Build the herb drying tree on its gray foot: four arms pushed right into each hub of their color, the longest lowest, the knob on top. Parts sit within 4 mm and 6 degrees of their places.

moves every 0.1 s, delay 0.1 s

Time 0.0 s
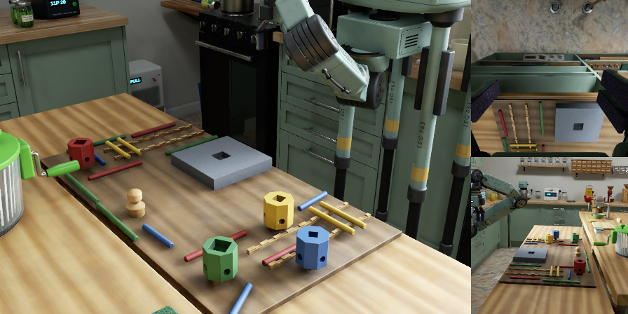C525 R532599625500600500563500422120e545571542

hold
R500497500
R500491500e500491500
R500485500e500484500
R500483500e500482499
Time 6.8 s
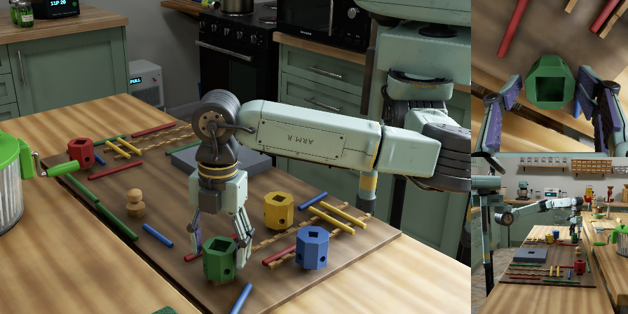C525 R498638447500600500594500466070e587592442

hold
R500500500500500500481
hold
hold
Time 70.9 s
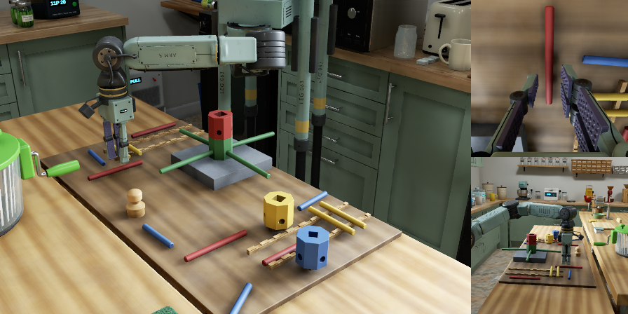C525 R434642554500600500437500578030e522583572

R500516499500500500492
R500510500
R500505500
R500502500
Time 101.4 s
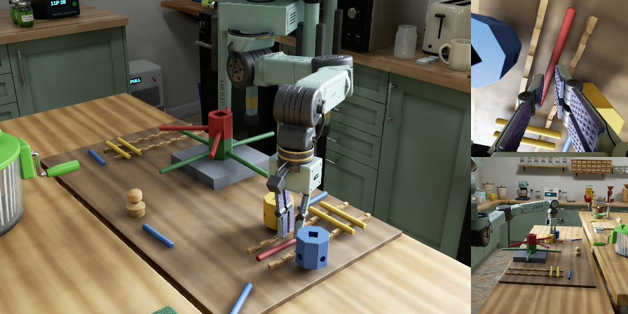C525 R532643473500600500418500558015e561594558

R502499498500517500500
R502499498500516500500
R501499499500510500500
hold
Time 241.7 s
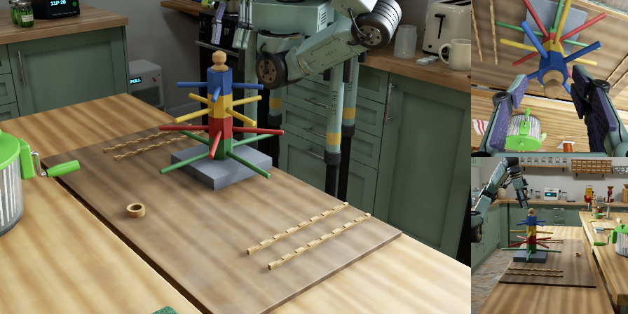C525 R504574574482595476580500440067e588566573

R526500546e526493532
R521501538e522494528
R514501525e513498516
R508502515
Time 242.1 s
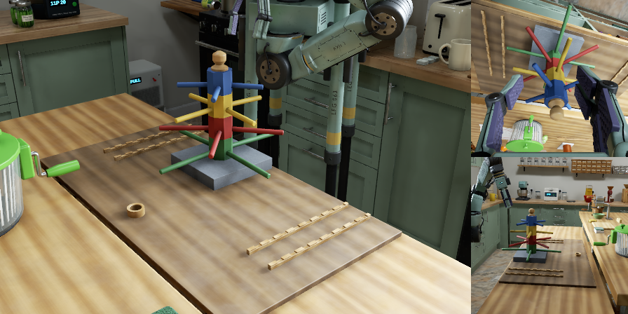C525 R512574589482595476580500440070e597564583

hold
hold
hold
hold
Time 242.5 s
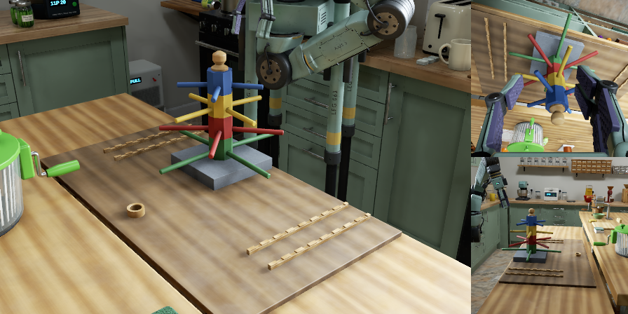C525 R513575591482596476580500440070e598565584

hold
hold
hold
hold
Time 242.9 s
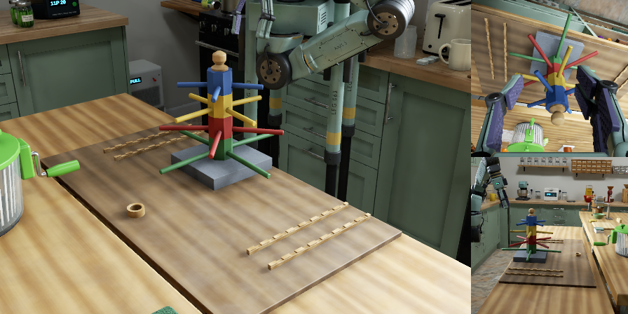C525 R513575591482596477580500440070e598565584

hold
hold
hold
hold
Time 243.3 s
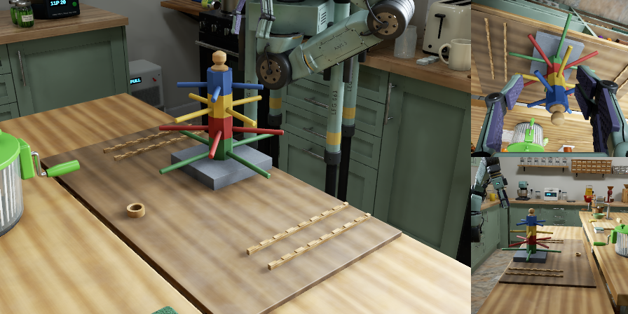C525 R513575591482596477580500440070e597565584

done
